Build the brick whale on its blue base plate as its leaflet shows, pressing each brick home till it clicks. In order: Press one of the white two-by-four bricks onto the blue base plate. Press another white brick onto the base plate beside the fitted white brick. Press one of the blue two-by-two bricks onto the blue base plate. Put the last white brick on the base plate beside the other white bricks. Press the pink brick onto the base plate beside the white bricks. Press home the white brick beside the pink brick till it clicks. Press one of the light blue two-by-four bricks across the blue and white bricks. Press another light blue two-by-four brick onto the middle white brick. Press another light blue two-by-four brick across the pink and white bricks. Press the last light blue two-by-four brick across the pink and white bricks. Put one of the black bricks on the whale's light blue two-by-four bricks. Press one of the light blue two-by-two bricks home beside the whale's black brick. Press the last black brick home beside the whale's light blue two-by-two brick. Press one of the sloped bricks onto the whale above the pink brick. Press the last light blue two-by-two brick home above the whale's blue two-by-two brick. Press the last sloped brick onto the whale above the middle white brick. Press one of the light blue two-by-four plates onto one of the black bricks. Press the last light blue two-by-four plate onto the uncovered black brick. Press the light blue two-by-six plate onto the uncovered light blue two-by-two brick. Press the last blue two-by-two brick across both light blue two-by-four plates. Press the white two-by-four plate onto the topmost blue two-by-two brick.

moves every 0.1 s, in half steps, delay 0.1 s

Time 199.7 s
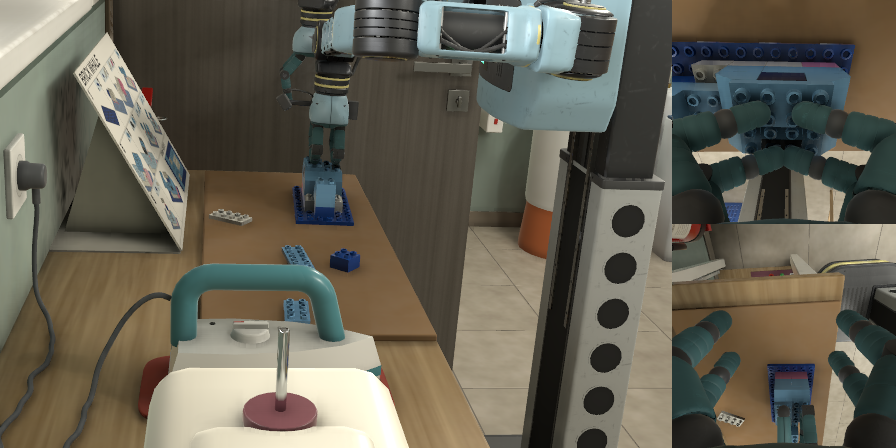C517 R492580707500600500600500508077t519454631i519547631m481546631r481455631e536525769 L500602656497600497492503600012t519512606i519484607m481494607r481506607e519531585

hold
Lt500496498i500508496
L504498498500500500500
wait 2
Lt500498499i500504498m500502499r500498499
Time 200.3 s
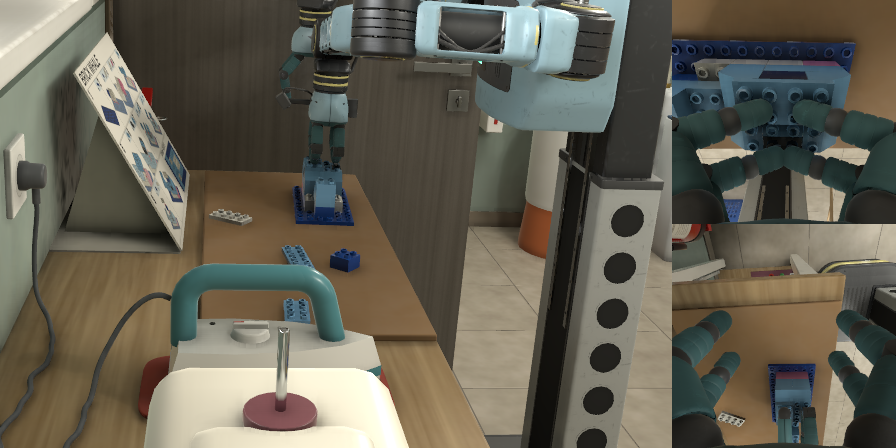C517 R491580707500600500600500508077t519454631i519547631m481546631r481455631e536525769 L500601656498600496492503600012t519513609i519485609m481494607r481506607e519531585

Lt500501500i500500499m500499500r500499500
Lt500502500i500498500m500498500r500502500
Lt500505500i500495500m500496500r500504500
Lm500496500r500505500
Lt500502500i500498500m500493500r500508500
hold
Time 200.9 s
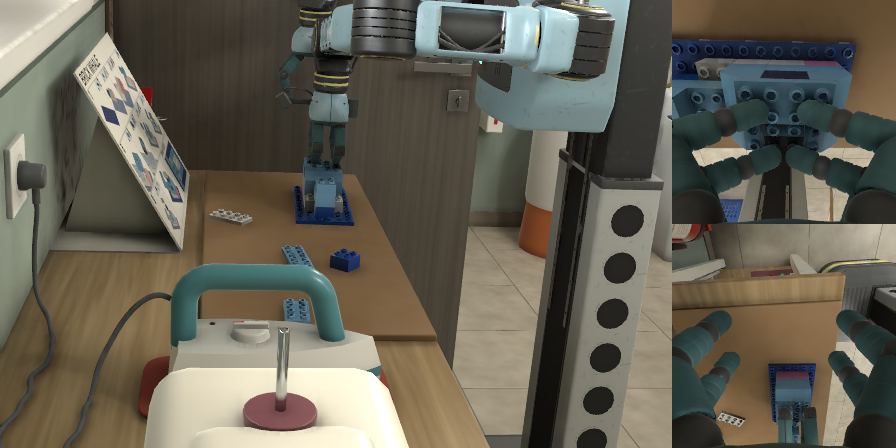C517 R491580707500600500600500508077t519454631i519547631m481546631r481455631e536525769 L500601656498600496491503600017t519516608i519483609m481490607r481510607e519531585

hold
L502486495502500499500t500501501i500498501r500502500
L502462490507500497500
L502450462i500500501e511474453
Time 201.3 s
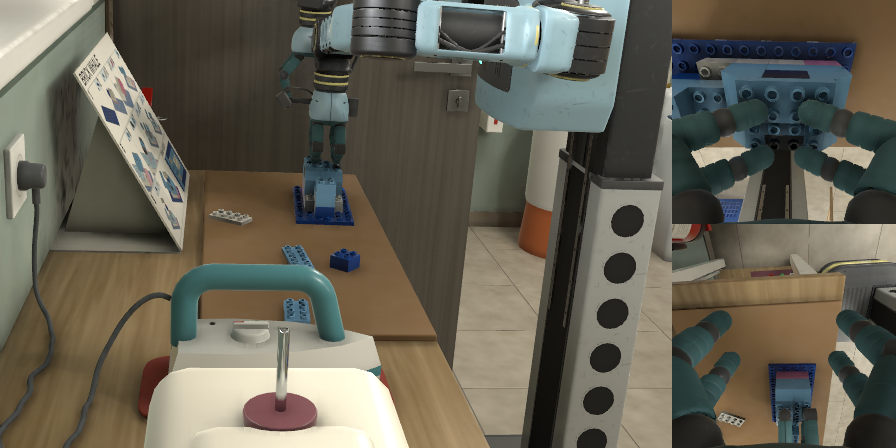C517 R491580707500600500600500508077t519454631i519547631m481546631r481455631e536525769 L500600656498600497491503600019t519517609i519482609m481485608r481515608e519531585

L502456415505500497500i500501500m500499501r500501501
L502474373i500502500m500498501
L503490351
L503502342r500501501
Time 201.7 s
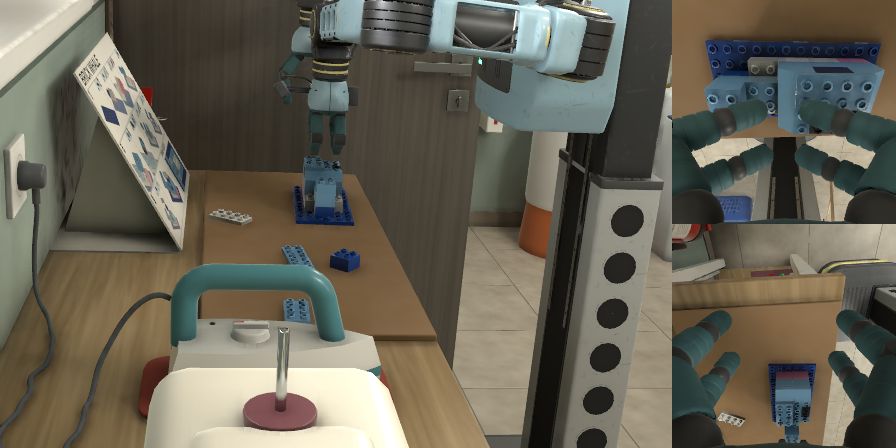C517 R491580707500600500600500508077t519454631i519547631m481546631r481455631e536526769 L500594642499600500491500600019t519517609i519482609m481484608r481516608e522527573

L503510342m500499501
L505514341
L505516341e587506399
L505518341e595504406
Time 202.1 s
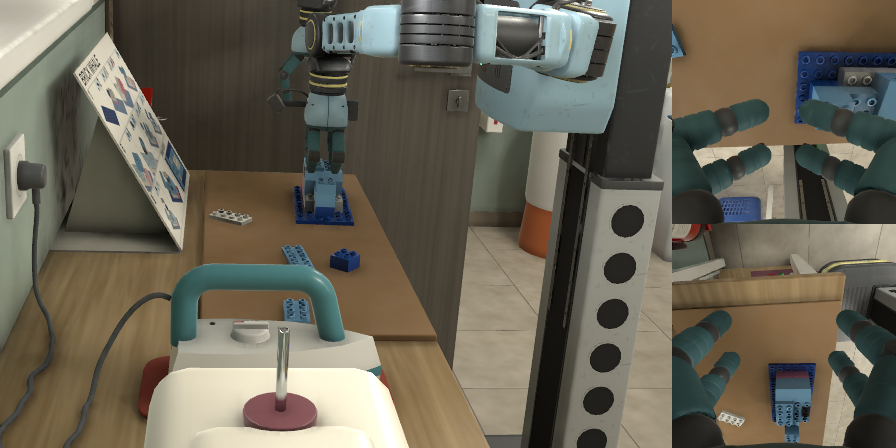C517 R491580707500600500600500508077t519454631i519547631m481546631r481455631e536526769 L499595616499600501492499600018t519517609i519483609m481483609r481517609e534528551

L503520342
L503522342
L503524342
L505526341
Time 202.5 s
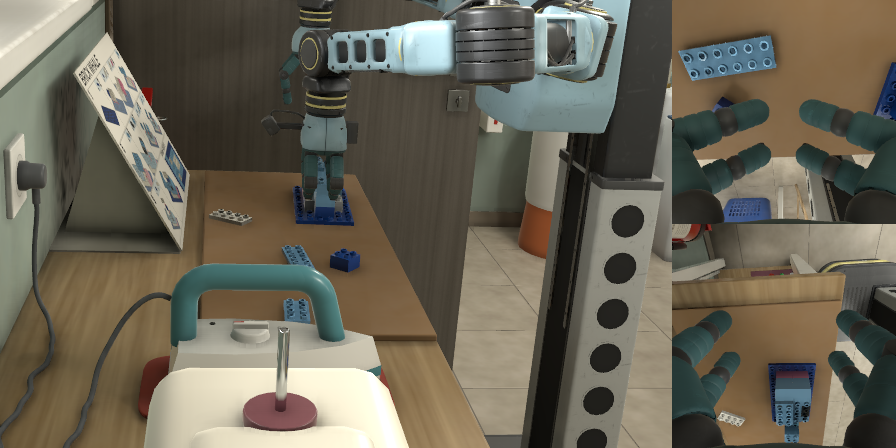C517 R491580707500600500600500508077t519454631i519547631m481546631r481455631e536526769 L499598591499600501492499600018t519517609i519483609m481483609r481517609e549529537

L505526341
L505528341
L503528342
L504530344
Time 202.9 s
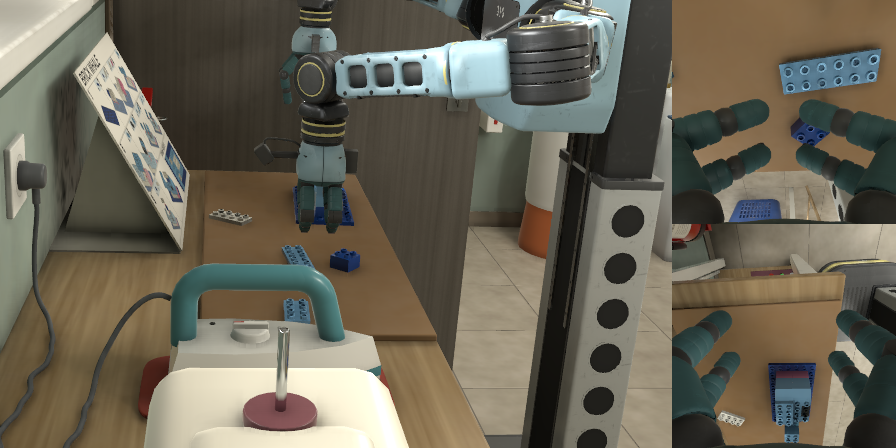C517 R491580707500600500600500508077t519454631i519547631m481546631r481455631e536526769 L499603565500600501492499600018t519517609i519483609m481483609r481517609e564532529

L504534344e539506488
L503534357e528504493
L504534381e514502496
L505528416
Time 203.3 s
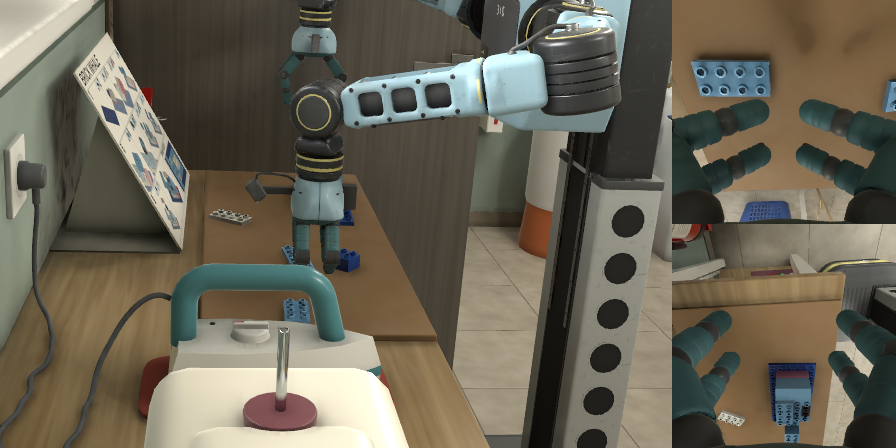C517 R491580707500600500600500508077t519454631i519547631m481546631r481455631e536525769 L499608540500600501491499600018t519517609i519483609m481483609r481517609e572534527

L504518452
hold
hold
hold
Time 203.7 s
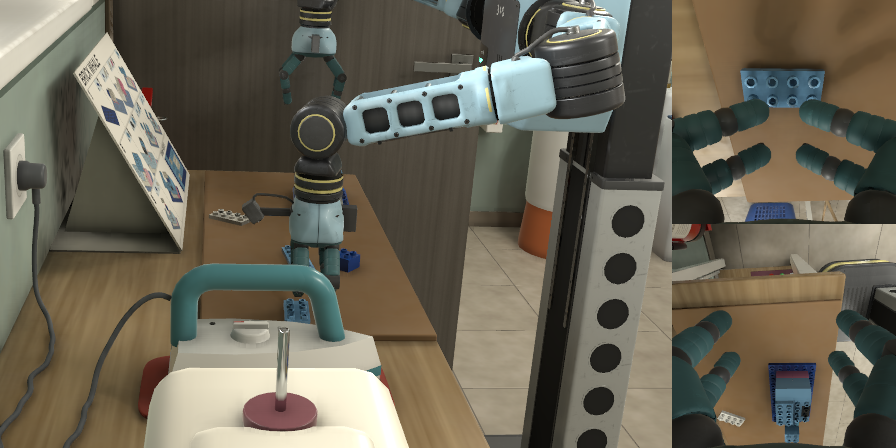C517 R491580707500600500600500508077t519454631i519547631m481546631r481455631e536525769 L499611532500600500492500600018t519517609i519483609m481483609r481517609e573534527

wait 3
L502498504
hold
hold
L501498502
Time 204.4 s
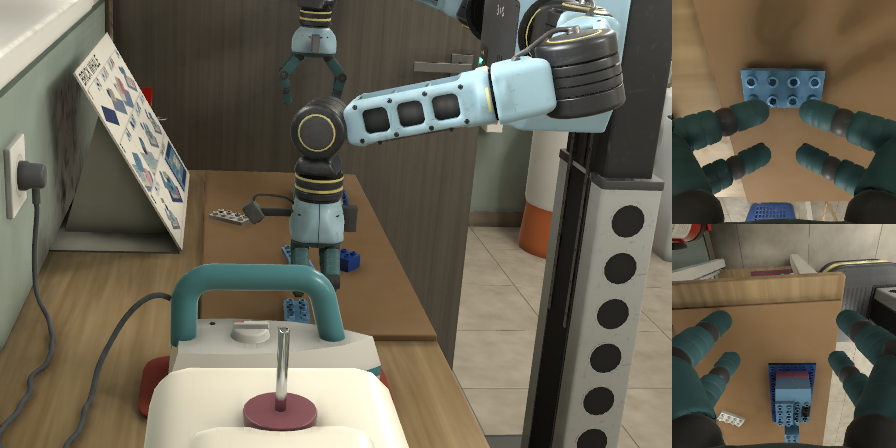C517 R491580707500600500600500508077t519454631i519547631m481546631r481455631e536525769 L499611532500600500491500600018t519517609i519483609m481483609r481517609e573534527

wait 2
L503508501t500501500i500499500m500499500r500502500
L503516501500502500500
L502526499
L502528499
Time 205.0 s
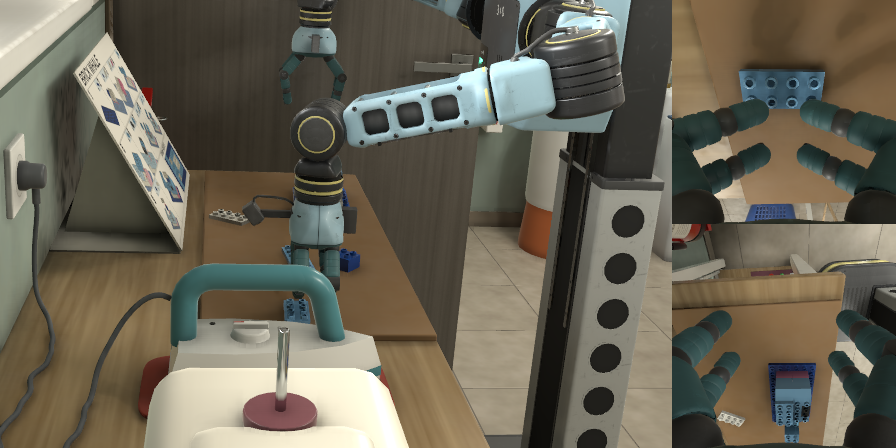C517 R491580707500600500600500508077t519454631i519547631m481546631r481455631e536525769 L499612532500600500492500600019t519518609i519483609m481482609r481518609e573535527

L502524499
L503518501
L503510501
hold
